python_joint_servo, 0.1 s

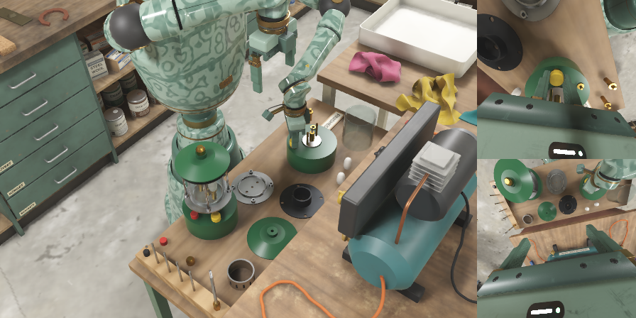R joints 132 32 -106 88 -99 118 -167, 471 -171 505, 0 0 -100, 0 100 0, 110. L joints 80 13 -109 94 96 -82 155, 395 21 98, 1 0 -100, -71 70 -1, 26. Torso joints 387. Base. Camera 1049 -919 1209, -48 50 -72, 77 64 -6
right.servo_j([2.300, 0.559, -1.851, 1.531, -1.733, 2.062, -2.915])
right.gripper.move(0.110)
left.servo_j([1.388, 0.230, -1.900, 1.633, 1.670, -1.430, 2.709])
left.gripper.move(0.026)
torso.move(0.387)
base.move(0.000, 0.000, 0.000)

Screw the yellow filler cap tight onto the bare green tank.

left.servo_j([1.374, 0.227, -1.903, 1.620, 1.656, -1.422, 2.703])
left.gripper.move(0.016)
